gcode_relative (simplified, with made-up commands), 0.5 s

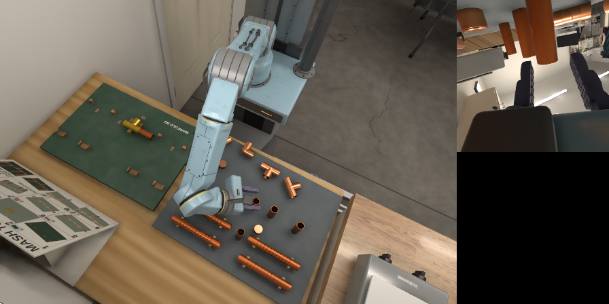R 581 252 81, -46 78 -43, -86 -51 0, 41. Base. Camera 873 254 883, -45 -17 -88, -46 89 7

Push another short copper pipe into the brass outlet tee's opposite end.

G91 G1 X-6.3 Y-2.1 Z-36.0
